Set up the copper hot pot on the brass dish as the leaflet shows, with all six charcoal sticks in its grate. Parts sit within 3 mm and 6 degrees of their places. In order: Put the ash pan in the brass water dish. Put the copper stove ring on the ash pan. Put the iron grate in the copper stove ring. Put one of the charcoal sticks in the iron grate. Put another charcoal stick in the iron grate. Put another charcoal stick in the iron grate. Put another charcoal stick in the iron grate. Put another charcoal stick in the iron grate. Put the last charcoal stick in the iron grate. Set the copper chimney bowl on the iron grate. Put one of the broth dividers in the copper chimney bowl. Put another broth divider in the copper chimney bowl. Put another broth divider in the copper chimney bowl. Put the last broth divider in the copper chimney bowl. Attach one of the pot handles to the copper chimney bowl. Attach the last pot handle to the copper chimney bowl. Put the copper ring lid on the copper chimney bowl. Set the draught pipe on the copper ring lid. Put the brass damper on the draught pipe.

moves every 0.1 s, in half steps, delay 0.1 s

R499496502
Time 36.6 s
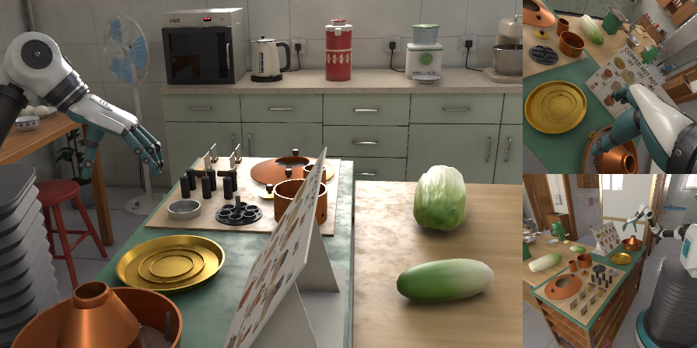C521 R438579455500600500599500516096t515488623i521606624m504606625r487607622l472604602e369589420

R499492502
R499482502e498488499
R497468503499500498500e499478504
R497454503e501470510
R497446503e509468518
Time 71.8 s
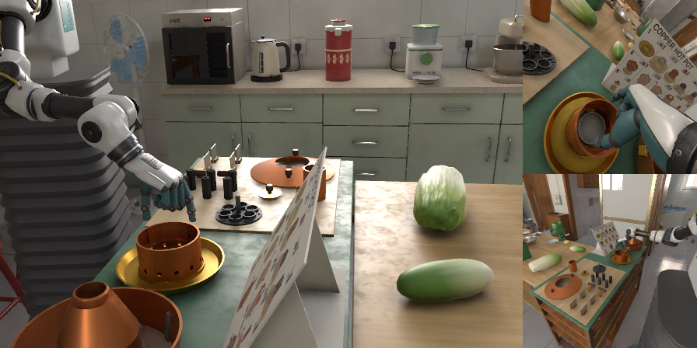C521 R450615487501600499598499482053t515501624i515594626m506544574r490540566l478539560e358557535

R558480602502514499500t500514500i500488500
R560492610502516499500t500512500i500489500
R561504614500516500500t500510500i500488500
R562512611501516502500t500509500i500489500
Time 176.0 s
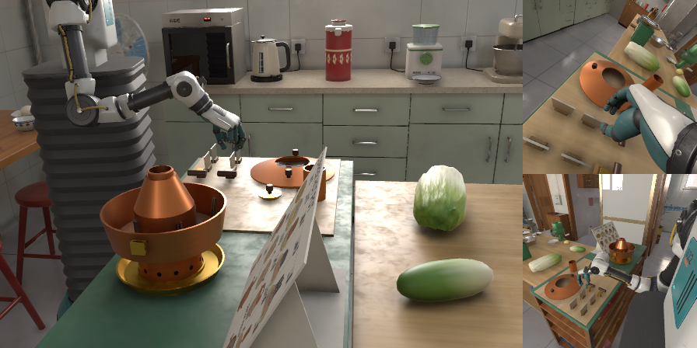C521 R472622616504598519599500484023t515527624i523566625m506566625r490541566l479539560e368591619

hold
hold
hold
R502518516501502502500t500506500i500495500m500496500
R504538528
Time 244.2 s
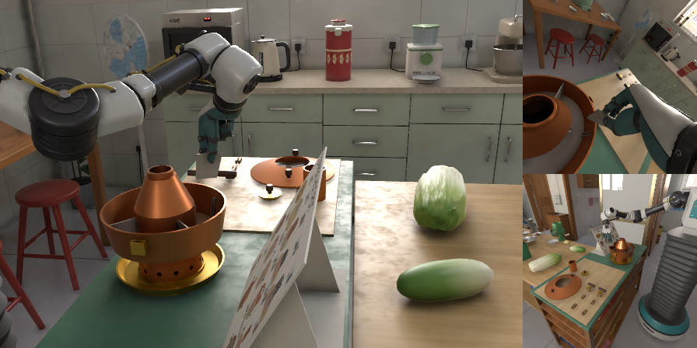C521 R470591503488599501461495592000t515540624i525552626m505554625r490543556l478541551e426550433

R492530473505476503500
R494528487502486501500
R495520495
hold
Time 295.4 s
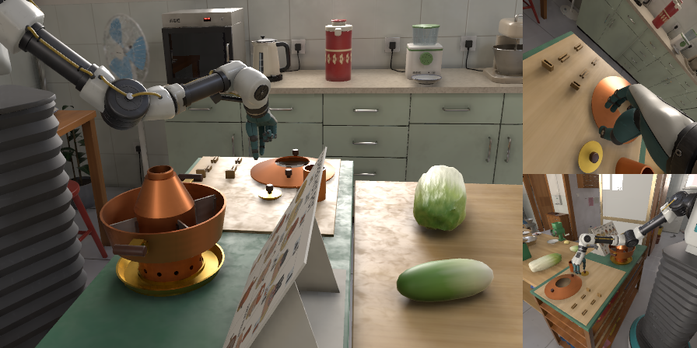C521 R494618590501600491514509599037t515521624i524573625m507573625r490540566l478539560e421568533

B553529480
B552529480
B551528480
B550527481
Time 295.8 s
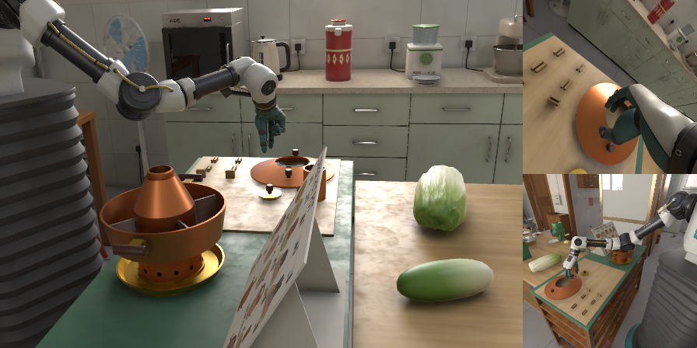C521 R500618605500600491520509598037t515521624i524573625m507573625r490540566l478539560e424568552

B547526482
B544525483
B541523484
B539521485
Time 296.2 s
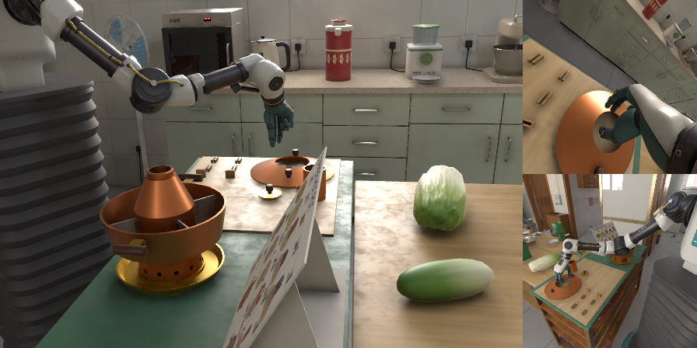C521 R506618617500600491525509597037t515521624i524573625m507573625r490540566l478539560e427568569

B535519486
B531517488
B527516490
B523513492
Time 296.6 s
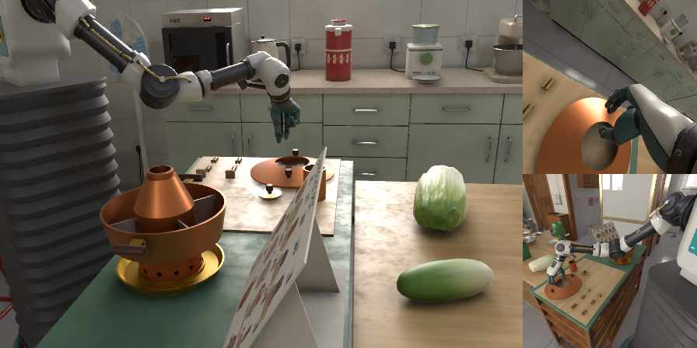C521 R511619626499600491528509596037t515521624i524573625m507573625r490540566l478539560e431568581

B519511493
B514508494
B509505496
hold
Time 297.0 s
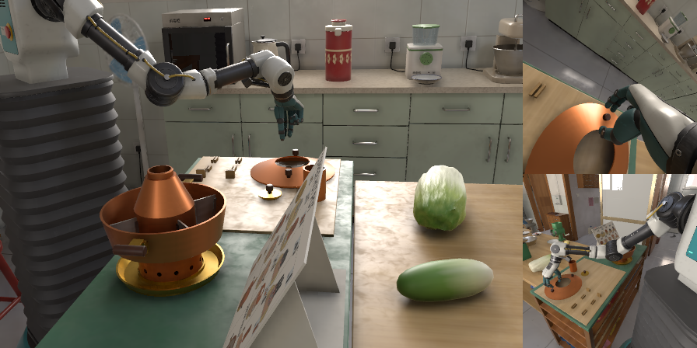C521 R514618630499600491530509595037t515521624i524573625m507573625r490540566l478539560e433568588

hold
hold
hold
hold
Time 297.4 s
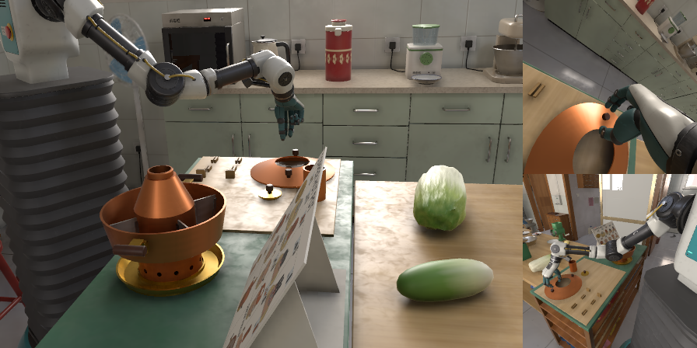C521 R514618630499600491530509595037t515521624i524573625m507573625r490540566l478539560e433568588

hold
hold
hold
hold
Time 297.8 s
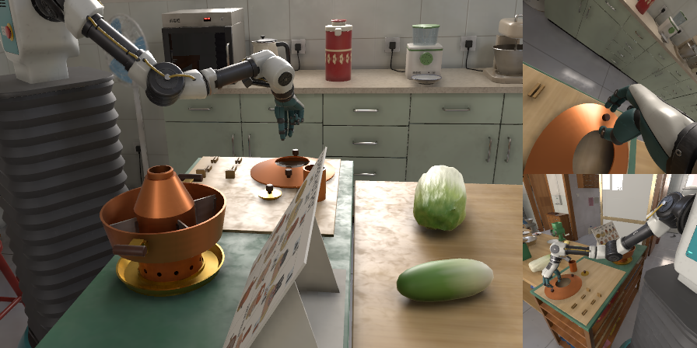C521 R514618630499600491530509595037t515521624i524573625m507573625r490540566l478539560e433568589

R504496501500508500500
R514496504498516501500
R523500506497526503500
R529502506497532503500
R530508504497536505500
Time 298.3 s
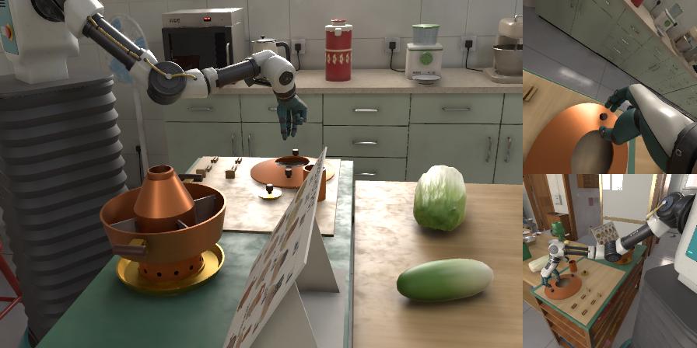C521 R516619631498599490538510592037t515521624i524573625m507573625r490540566l478539560e434568591

R530510502497536503500
R521516500495536504500
R515518500495534504500
R507516502497526503500
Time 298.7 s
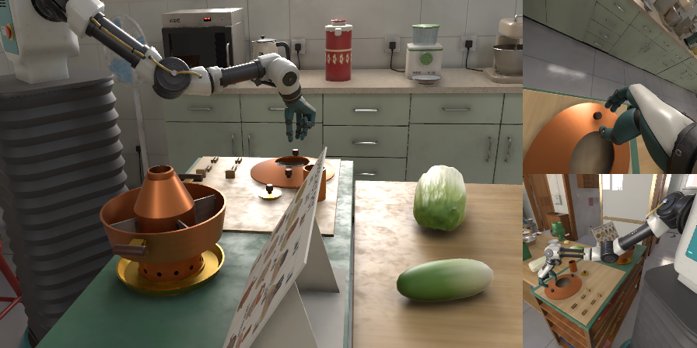C521 R522621631492599489558513580037t515521624i524573625m507573625r490540566l478539560e436566598

R503510503498518501500
R501504502
R498502501499504498500
hold
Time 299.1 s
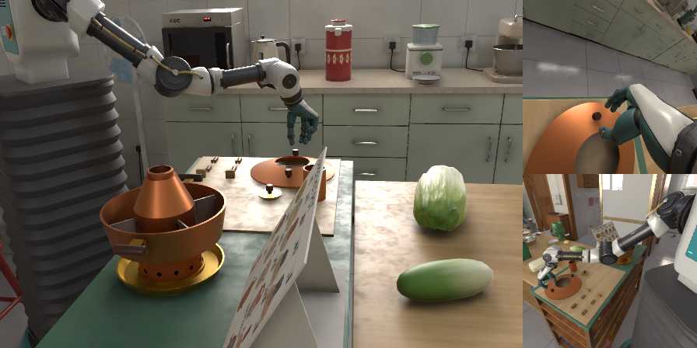C521 R524624632489599489569516571037t515521624i524573625m507573625r490540566l478539560e436566602

R496496499
R496494499500500500500
hold
R493502504
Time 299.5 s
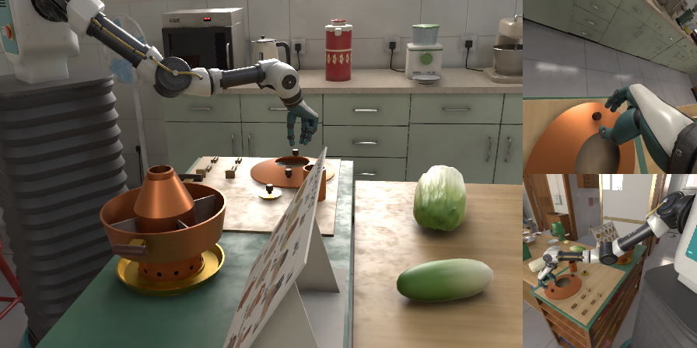C521 R524625631489599489569515571037t515521624i524573625m507573625r490540566l478539560e436566601

R488514510498502501500
R485526513
R488528510
R493524504
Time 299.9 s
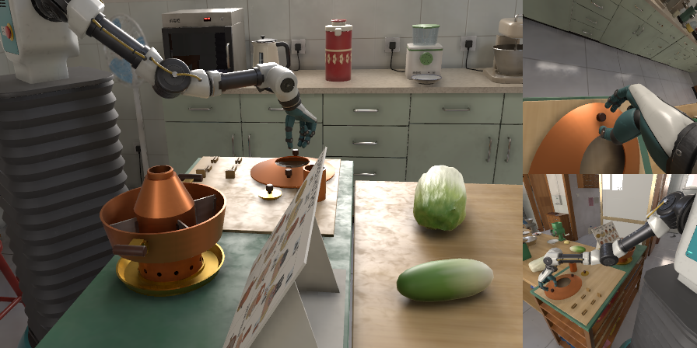C521 R522628633489599488570516570037t515521624i524573625m507573625r490540566l478539560e435567603

R496520501
R496514499
hold
hold
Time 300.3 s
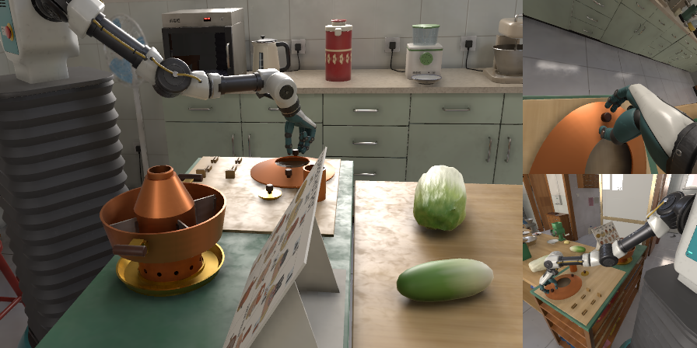C521 R522633633489599488570516570037t515521624i524573625m507573625r490540566l478539560e435567604

hold
Rt500505500i500495500m500495500
hold
Rt500505500i500495500m500495500
Rt500504500i500494500m500495500
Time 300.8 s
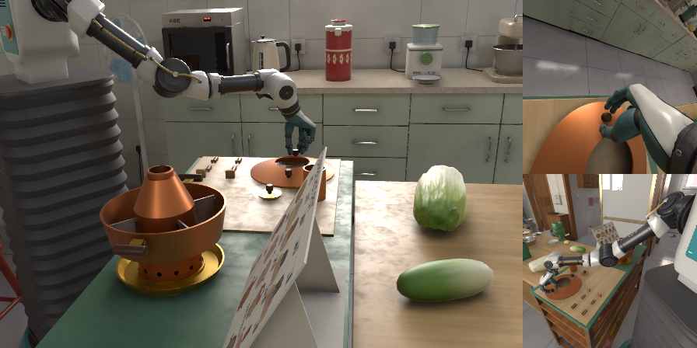C521 R522633633489599488570516570029t515525624i524569626m507568625r490540566l478539560e435567604

Rt500504500i500495500m500495500
Rt500504500i500494500m500495500
Rt500504500i500494500m500495500
Rt500504500i500494500m500495500
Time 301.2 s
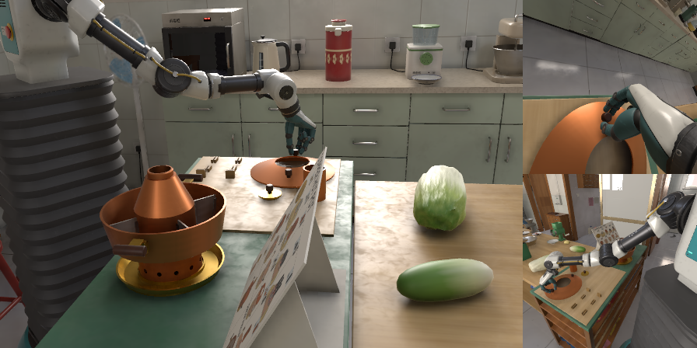C521 R522633633489599488570516570018t515529624i524563626m507563625r490540566l478539560e435567604

Rt500504500i500499500m500495500
Rt500503499i499496499m500498499
Rt501512496i499492497m499494497r500500498l501500498
Rt501517494i498490496m499492495r500500497
Rm499492496r500500497l501500497
R498490499504500499500t501516495i498490497r500500497l501500497
R497482497506500500500r500500497
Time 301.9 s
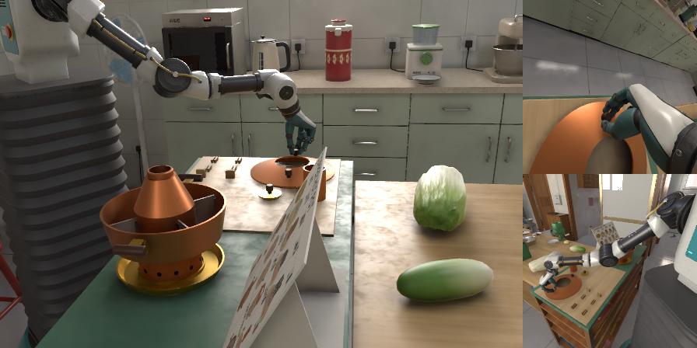C521 R522633633489599488570516570012t515533624i524560625m506559625r490540564l479539558e435567604

R498472501512500499500r500500497l500500498
R498464507516500498500t502518494i498488496m500491496r500500497l500500498
R499458517519500495500t502521493m500490496l500500498
R501454525522500496500t502523491i497487495m500489495r500501497l500501498
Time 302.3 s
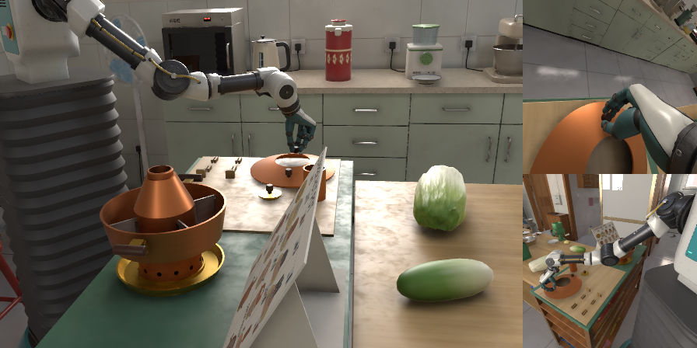C521 R522630633489599495570511571012t515533624i524559626m506559625r490540560l479539555e434568600

R502446537527500494500l500501498
R506438542532500495500t503523491
R509432547536500494500r500501498l500501499
R513434546536504494500
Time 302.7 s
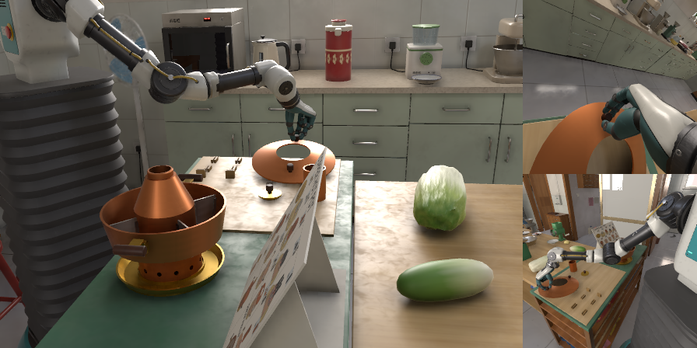C521 R523621640493599512570497571011t515533624i524559626m506559625r490541558l479540552e433568596

R522442535533512493500
R533454520527520492500r499501499l500501499
R541464505521528494500
R545470496517534493500
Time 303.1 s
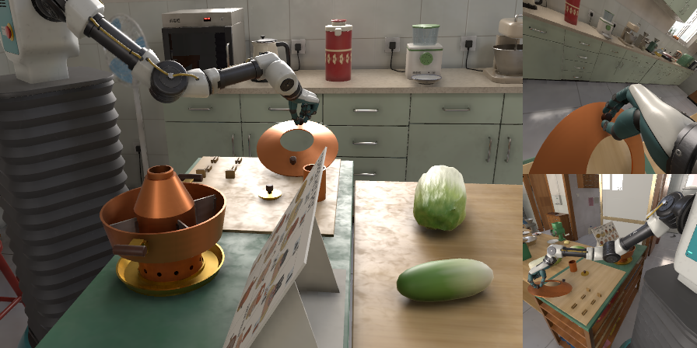C521 R528611648498594533574479564011t515533624i523559626m506559625r490542556l478541551e434567594

R544474488515536494500
R542476480512536492500
R538478473510536493500
R533478470509536493500
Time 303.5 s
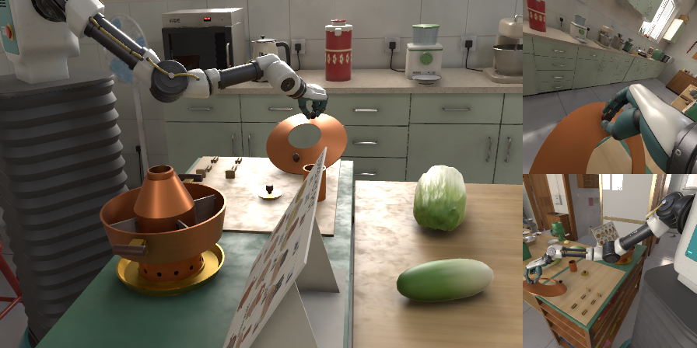C521 R537607646510590542585470543011t515533624i523559626m506559625r490542556l478542551e434567594

R530478467509536493500
R526478466509536493500
R520480461508536492500
R514482461506536492500
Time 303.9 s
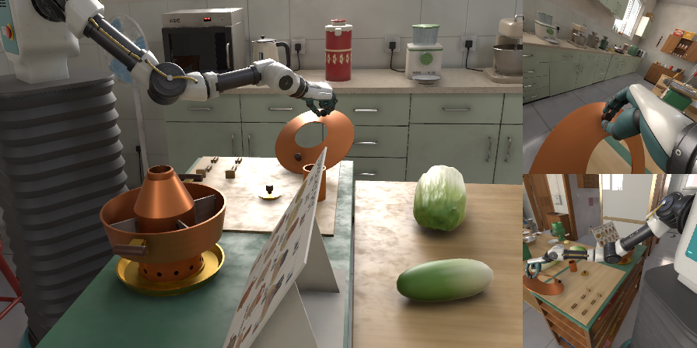C521 R544604640524587543591465521011t515533624i523559626m506559625r490542556l478542551e433569594

R511482457506536492500
R509484458506536492500
R506486461506534492500
R502488464504532493500
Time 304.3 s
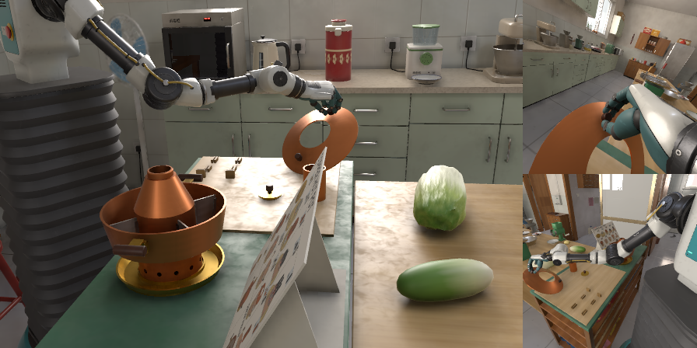C521 R548601632538584540591460498011t515533624i523559626m506559625r490542556l478542551e430572592

R498488465504532493500
R494486464504532493500
R494486462504534491500
R494486464504532491500
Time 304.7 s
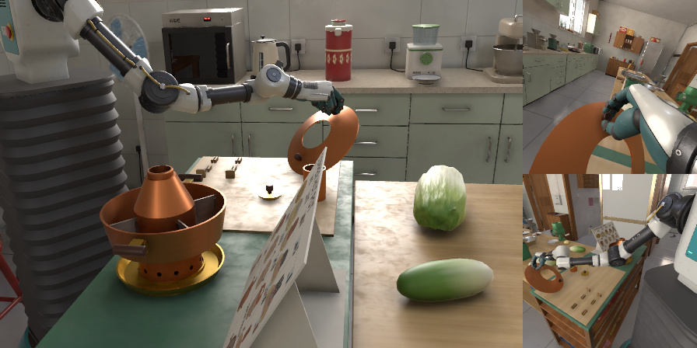C521 R550599625550580533587456477011t515533624i523559626m506559626r490542556l478542551e427574591

R495490476502522493500
R495492491
hold
hold
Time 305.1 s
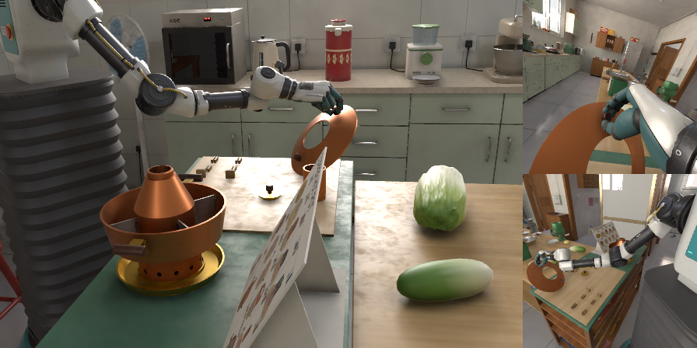C521 R550598620558577526580452464011t515533624i523559626m506559625r490542556l478542551e426575590

R490490486501514498500
R484486473502528493500
R480484466501536489500
R478486467501536487500
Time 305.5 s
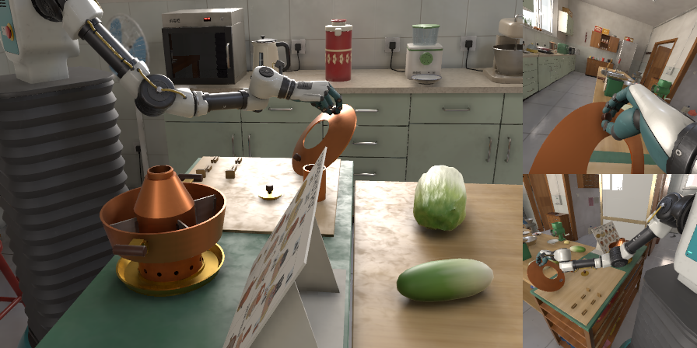C521 R549597618561576522576451457011t515533624i523559626m506559626r490542556l478542551e425576590

R475486470500534485500
R470484473500534485500
R465484479500532484500
R458482485499530482500
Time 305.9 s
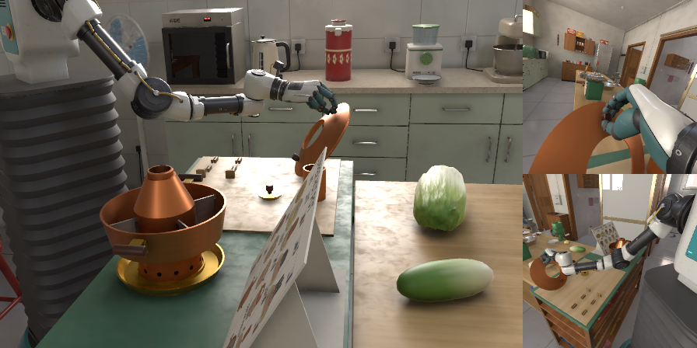C521 R545595611571570507560445441011t515533624i523559626m506559626r490542556l478542551e422578591

R446480494497518474500
R435480506495508468500
R428482510494502464500
R431480513495500466500
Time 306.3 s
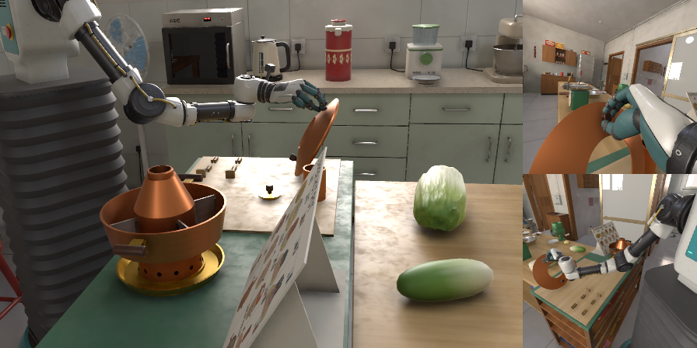C521 R537591609582557496542436435011t515533624i523559626m506559626r490542556l478542551e416582589

R449462512496494478500
R469436515499488490500
R472416520499478496500
R463416529500472500500
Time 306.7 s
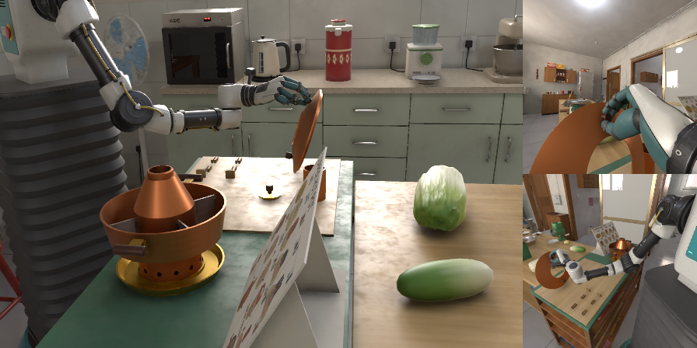C521 R527585611590544497533429438011t514533624i523558625m506559625r490542556l478542551e410585584

R452424536500468500500
R447426540500468500500
R443434543499466498500
R442438543499466498500
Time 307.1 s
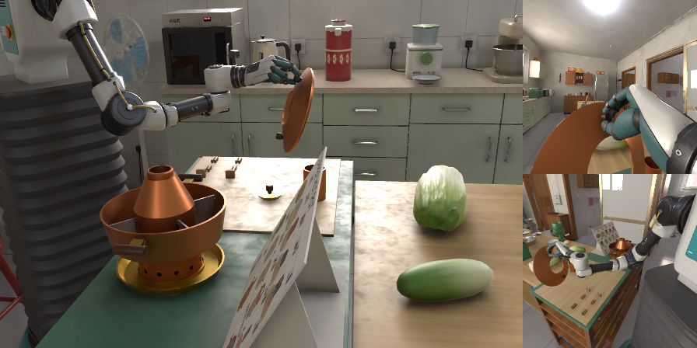C521 R520571618589544514544429445011t514533624i523558625m506559625r490542556l478542551e406584575

R440442546500466500500
R438444546500468500500
R437446549500468500500
R437448549500468500500
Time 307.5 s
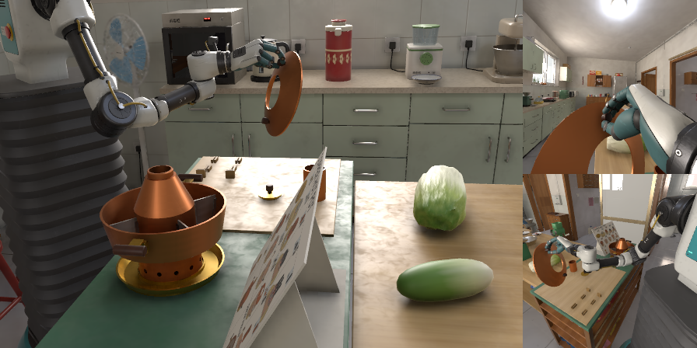C521 R509561627584544533555429456011t514533624i523558625m506559625r490542556l478542551e403581566

R435448549500466500500
R435450549500466500500
R435450549500466500500t505523491m500488494r500501500
R435450549500468500500
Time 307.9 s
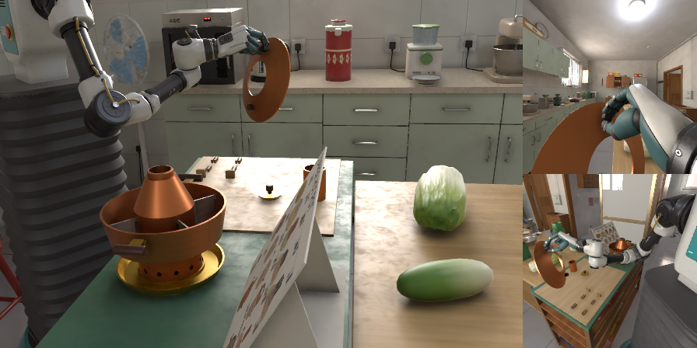C521 R496552636575544550563429469011t514532624i523558625m506559625r490542556l478542551e401580561

R435448549499468498500
R438450546500468500500
R443452543500470500500
R452460536500476500500
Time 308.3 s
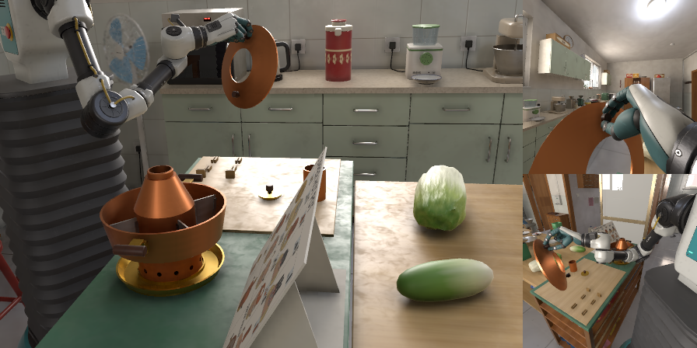C521 R484543645563544565568428483011t515532624i523558625m506558625r490543556l478542551e400580560

R469474523500486500500
hold
R495494505500498500500
R499496504
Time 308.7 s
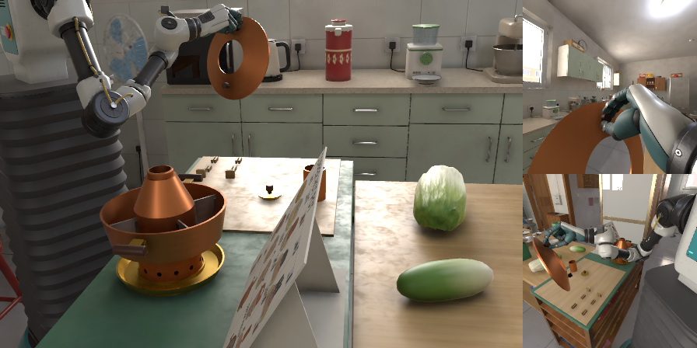C521 R478539650555544571569429490011t515532624i523558625m506558625r490543556l478542551e400580561

hold
hold
hold
hold
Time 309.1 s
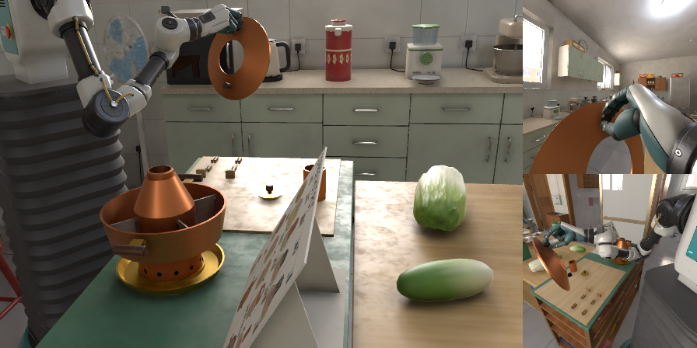C521 R478539650555544572569429491011t515532624i523558625m506558625r490543556l478542551e401579560

B499499495
B498496486
B496494475
B494491465
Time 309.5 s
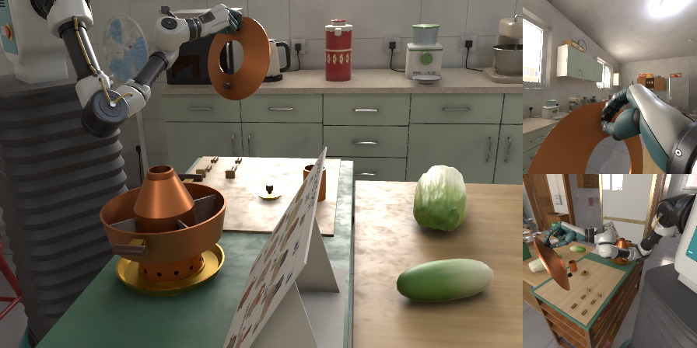C521 R478539647556544571569429490011t515532624i523558625m506558625r490543556l478542551e399579559

B492489456
B491486447
B490485439
B488483432
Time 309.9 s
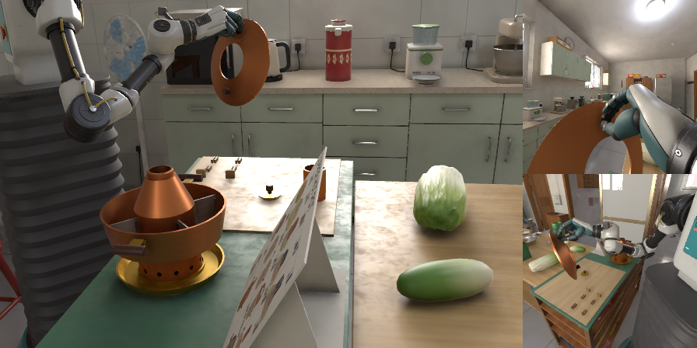C521 R480539626564544564568429481011t515532624i523558625m506558625r490543556l478542551e391579547

B487482426
B486480420
B486480418
B485479415
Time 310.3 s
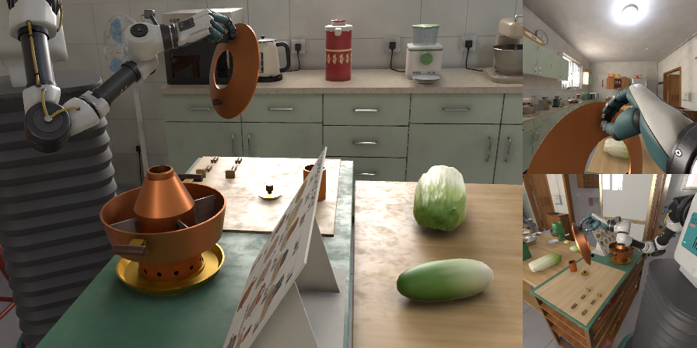C521 R476539588575544549562429468011t515532624i523558625m506558625r490543556l478542551e373579530

B485479415
Rt503524491i498489496m499489494 B485479414
B485480417
B485480419
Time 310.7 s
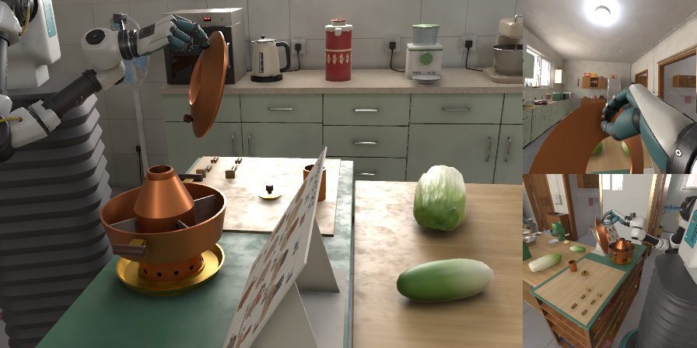C521 R462539546585544530553429454011t515532624i523558625m506558625r490543556l478542551e348579515

B487481425
B488483429
B489485436
B490486444
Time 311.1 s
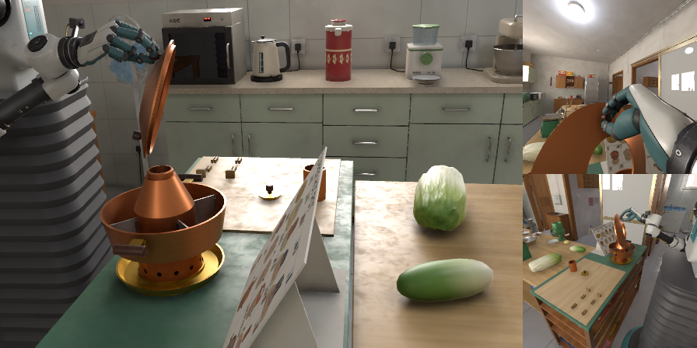C521 R440539512589543510541429443011t514532624i523558625m505558625r490543556l478542551e322579507

B492488452
B494490462
B496493472
B497495482
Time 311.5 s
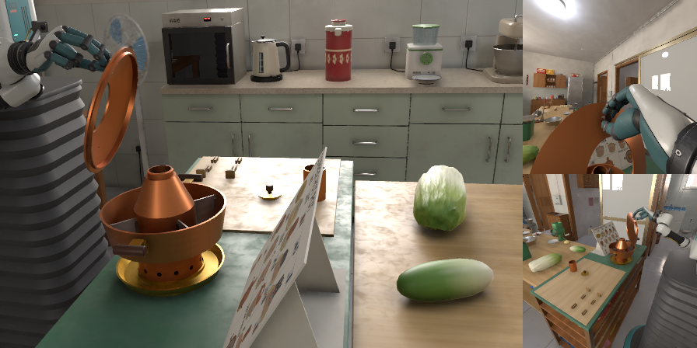C521 R423539494590543498533429438011t514532624i523558625m505558625r490543556l478542551e305579505

hold
hold
hold
hold
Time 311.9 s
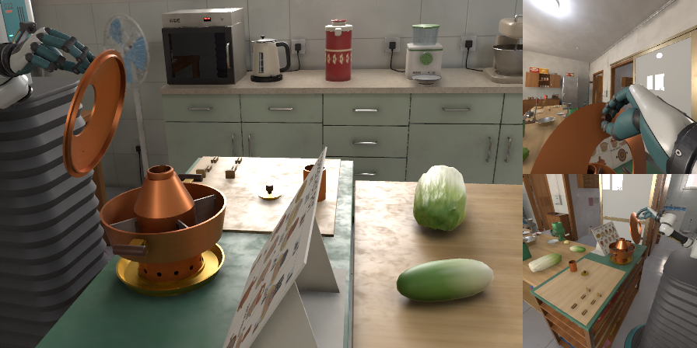C521 R418539490590543495531429437011t514532624i523558625m505558625r490543556l478542551e301580505

hold
hold
hold
hold
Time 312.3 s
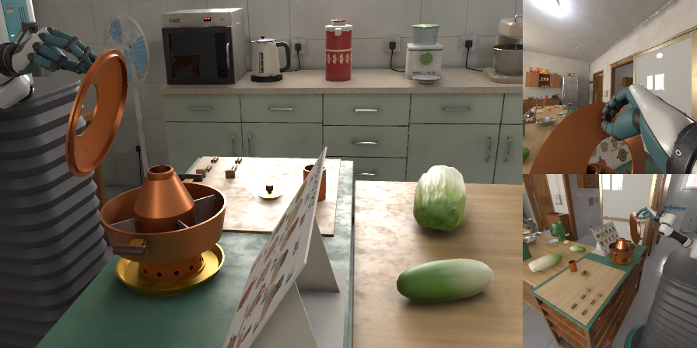C521 R419539490590544495531429437011t514532624i523558625m505558625r490543556l478542551e301579504

hold
R505518503500504500500
R509540502500508500500
R513552501500508500500
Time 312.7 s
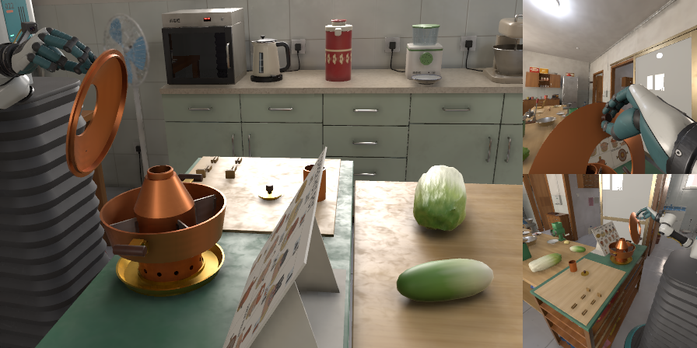C521 R419539490590543494530428437011t514532624i523558625m505558625r490543556l478542551e302580506

R514542504500506500500
R516534504
R515526502
R511514501
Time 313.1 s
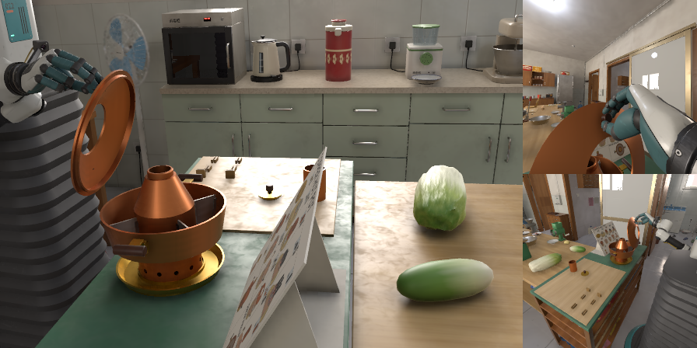C521 R421549489589544490528429436011t514532624i523558625m505558625r490543556l478542551e304588519

hold
hold
Rt505525491
hold
